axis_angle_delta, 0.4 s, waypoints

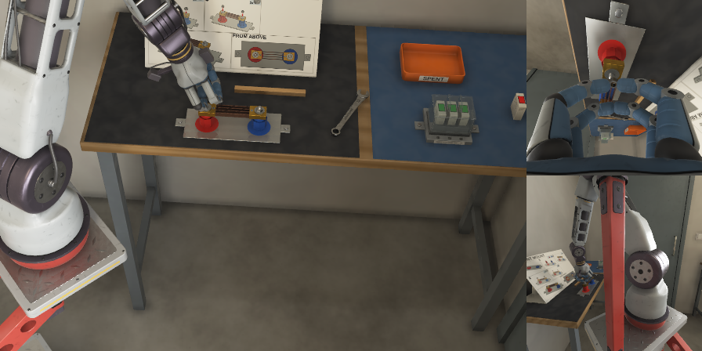R 724 89 936, 34 -21 -92, 52 85 0, 7, tips 18 -12 131, 18 11 131, -18 5 130, -18 -7 130. Base. Camera 66 -836 2095, 41 46 -78, 77 -63 3

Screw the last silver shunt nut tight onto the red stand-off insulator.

position: -0.1 -0.1 -0.1; rotation: -0.92 0.40 -0.01 0.4; gripper: 0.0; thumb: 0.0 0.3 -0.2; index: 0.0 -0.5 -0.3; middle: 0.0 -0.5 -0.3; ring: 0.0 0.5 -0.3
base: 0.0 0.0 0.0
